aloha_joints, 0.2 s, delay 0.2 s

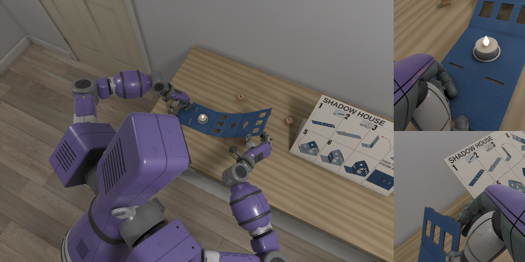R joints 84 46 -72 124 6 -67 137, 571 -57 192, 52 66 -54, 81 -58 7, 32, tips 15 23 124, 21 70 126, 4 70 125, -12 71 122. L joints 63 69 -54 96 83 -50 10, 467 303 2, -28 -23 -93, -94 25 22, 19, tips 16 -23 106, 18 -70 106, 6 -44 74, -10 -40 66. Torso joints 415. Base. Camera 150 -257 1160, 24 34 -91, 77 -64 -3
[1.106, 1.200, -0.942, 1.679, 1.454, -0.877, 0.183, 0.19, 0.016, -0.023, 0.106, 0.018, -0.070, 0.106, 0.006, -0.044, 0.074, -0.010, -0.040, 0.066, 1.474, 0.804, -1.264, 2.161, 0.099, -1.171, 2.398, 0.33, 0.015, 0.023, 0.124, 0.021, 0.070, 0.126, 0.004, 0.070, 0.125, -0.012, 0.071, 0.122, 0.415, 0.000, 0.000, 0.000]

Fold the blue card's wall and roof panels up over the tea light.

[1.107, 1.185, -0.954, 1.658, 1.455, -0.904, 0.179, 0.21, 0.016, -0.023, 0.106, 0.016, -0.074, 0.110, 0.006, -0.044, 0.074, -0.010, -0.040, 0.066, 1.449, 0.621, -1.328, 2.208, -0.314, -1.297, 2.465, 0.34, 0.015, 0.023, 0.124, 0.021, 0.070, 0.126, 0.004, 0.070, 0.125, -0.012, 0.071, 0.122, 0.414, 0.000, 0.000, 0.000]
